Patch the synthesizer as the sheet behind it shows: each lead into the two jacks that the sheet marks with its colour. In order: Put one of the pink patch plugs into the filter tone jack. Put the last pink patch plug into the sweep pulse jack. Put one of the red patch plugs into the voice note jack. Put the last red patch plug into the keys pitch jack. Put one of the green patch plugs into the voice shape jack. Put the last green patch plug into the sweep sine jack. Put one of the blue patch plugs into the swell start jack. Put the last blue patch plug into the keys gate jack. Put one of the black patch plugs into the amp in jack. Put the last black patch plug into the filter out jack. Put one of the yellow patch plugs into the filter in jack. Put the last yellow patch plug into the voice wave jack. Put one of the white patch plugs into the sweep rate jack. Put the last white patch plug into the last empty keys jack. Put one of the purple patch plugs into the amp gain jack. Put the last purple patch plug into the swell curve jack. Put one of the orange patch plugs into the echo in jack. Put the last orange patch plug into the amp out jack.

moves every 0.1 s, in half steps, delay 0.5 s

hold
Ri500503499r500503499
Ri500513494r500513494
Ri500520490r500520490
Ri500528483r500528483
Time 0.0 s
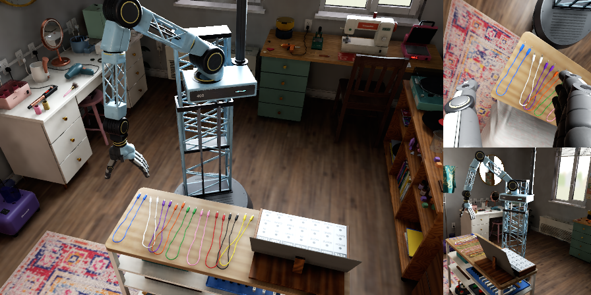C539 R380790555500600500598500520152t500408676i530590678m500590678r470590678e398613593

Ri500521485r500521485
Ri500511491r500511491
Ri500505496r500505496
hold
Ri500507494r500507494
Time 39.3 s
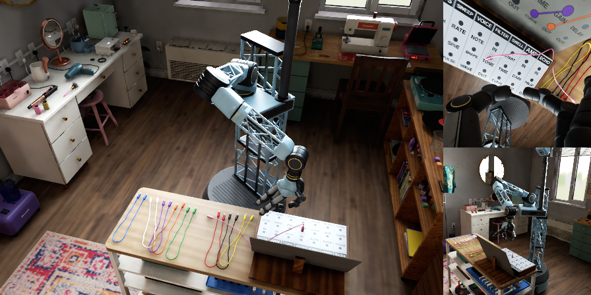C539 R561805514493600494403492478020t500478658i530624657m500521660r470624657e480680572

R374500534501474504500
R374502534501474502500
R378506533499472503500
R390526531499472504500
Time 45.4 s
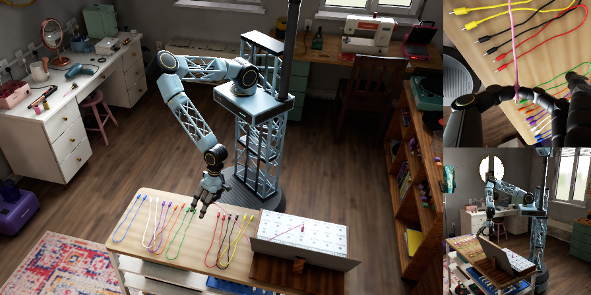C539 R481821537492599491430488430003t500485658i530601673m500511660r470601673e428681612

R554498502464530483500e456548526
R549500501463526486500t500517489i500497501m500473480r500498501e459548523
R549498500461522486500e467554516
R549500500462516488500i500498501r500498501e475554507
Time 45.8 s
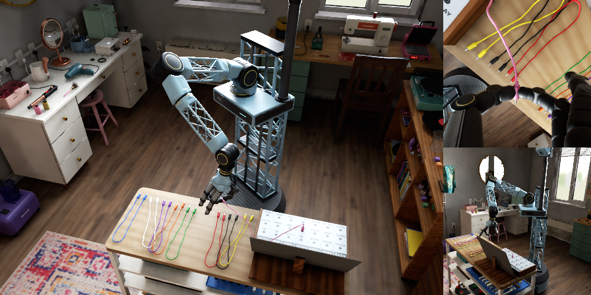C539 R497819535493599492410491457003t500485658i530599674m500511660r470599674e434681604

R547500500460510489500e474568505
R547502500461506491500e473592503
R547502500459502491500e472612506
R547502500457500492500e472626510
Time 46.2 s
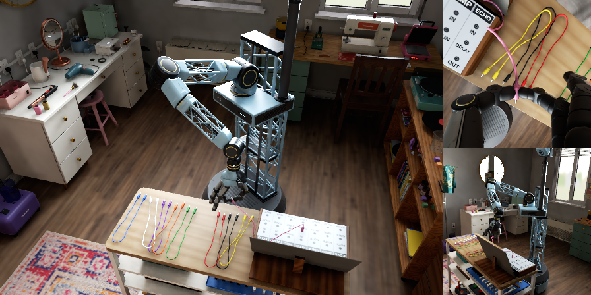C539 R508818535499595468402492479003t500485658i530597675m500511660r470597675e426691608

R551502499456498490500e481636511
R551502499456498490500
R551502499457498492500
R553504500455498493500
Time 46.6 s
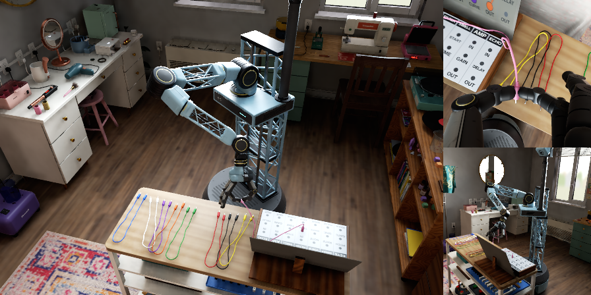C539 R517818534502584446401495488003t500485658i530595676m500511660r470596676e423702608

R554504498453498493500
R552506498452498492500e536608487
R552510498450498492500e552574460
R552514496450498492500e566554440
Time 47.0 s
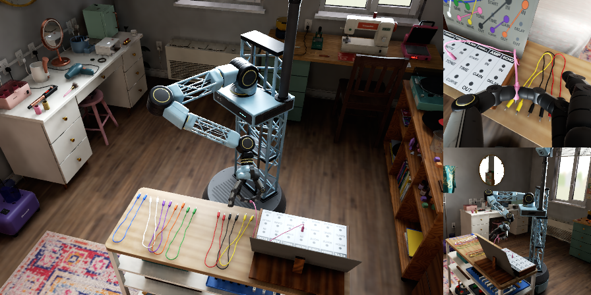C539 R528818533508564423401498488003t500485658i530595676m500511660r470595676e419728610

R540528499457498494500e559562458
R525544499466498495500e543572485
R510552503480498497500e530560500
R503550501491500499500
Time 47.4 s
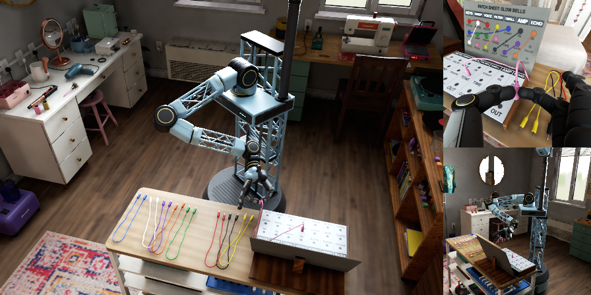C539 R540817532512531406401499487003t500485658i530595676m500511660r470595676e427756606

R500536500
R500522500
hold
R500502500
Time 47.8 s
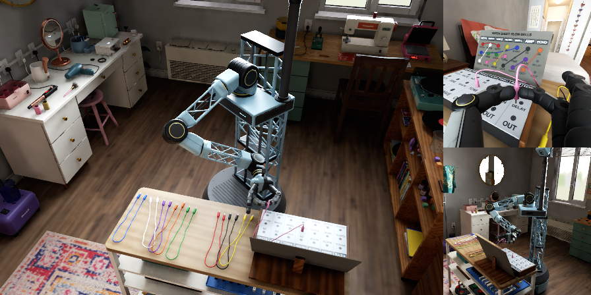C539 R548822531514505401401500486003t500485658i530595676m500511660r470595676e435766601

hold
hold
hold
hold
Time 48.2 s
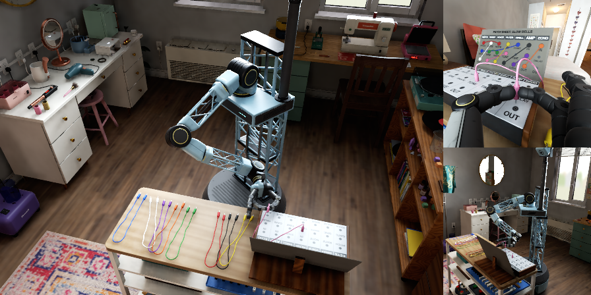C539 R548830531514501401401500486003t500485658i530595676m500511660r470595676e438772601

R499504503
R499508504
R499510504498500501500
R501510504
R502510499
R501508496
R500506494
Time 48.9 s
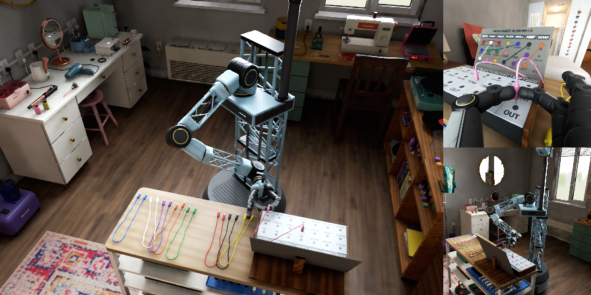C539 R548831531514501401401500486003t500485658i530595676m500511660r470595676e438772601

R501504496
R501504497
hold
R500502500
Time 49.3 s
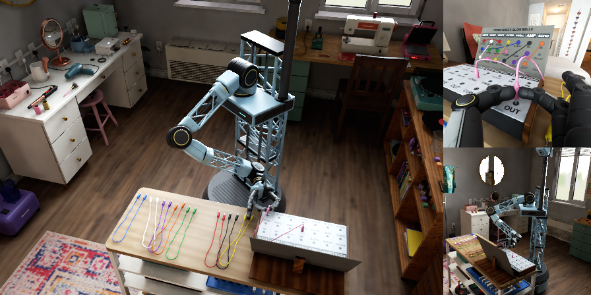C539 R548833532514501401401499486003t500485658i530595676m500511660r470595676e439774601

R501504502
R499506503
R500508500
R500508500
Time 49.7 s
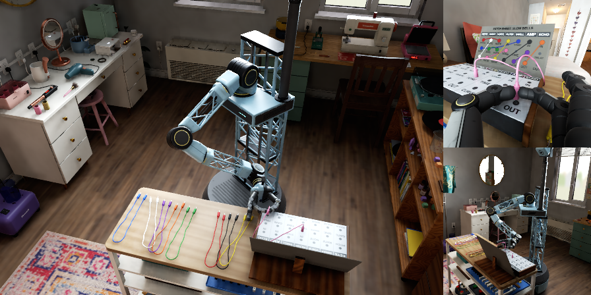C539 R548834531514501401401499486003t500485658i530595676m500511660r470595676e439774601

R500508500
hold
Rt500516490i500499501
hold
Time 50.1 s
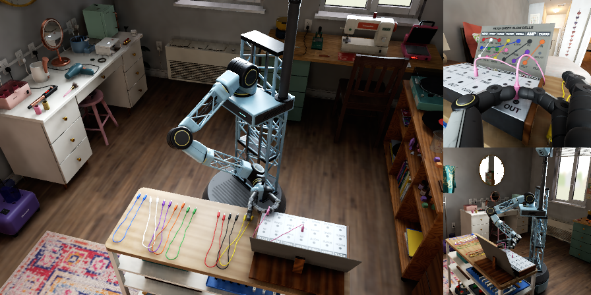C539 R548834531514501401401499486003t500485658i530595676m500511660r470595676e439774601

hold
hold
R500500500
Rt500512493m500478485
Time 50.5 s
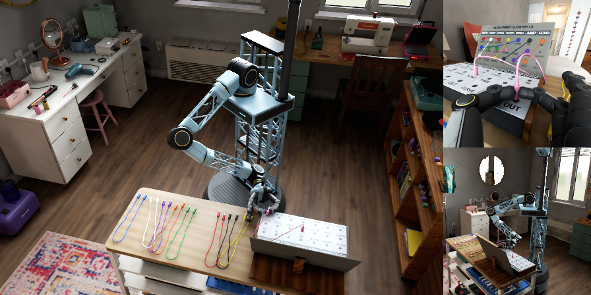C539 R548835531514501401401500486003t500485658i530595676m500511660r470595676e440775601

Rt500504498m500492496
Rt500499500m500500501
Rm500501500
Rt500499500
Rm500501499
Rt500497500m500503500
Rt500492500i500510495m500508500r500510495
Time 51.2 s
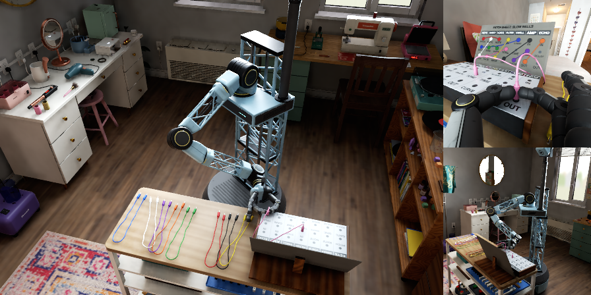C539 R548835531514501401401499486004t500484658i530594677m500512661r470595676e440775601

Rt500491500i500517491m500508500r500519489
Rt500495500i500523486r500520488
Rt500499500i500519487m500502500r500518488
Rr500511492
Rt500501500i500507494r500507494
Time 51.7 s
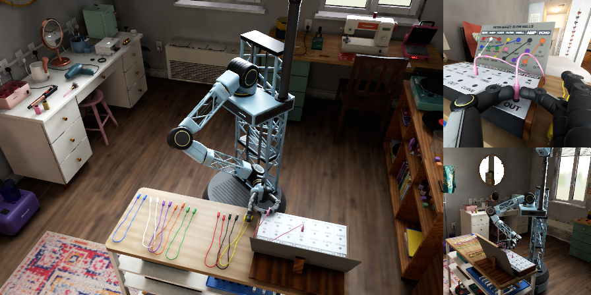C539 R548836531514501401401499486009t500482658i530595677m500514661r470596676e440775601

R500500500504500501500
R500500500509500501500r500505496
R500498500520500503500r500505496
R499498498532502506500i500501499
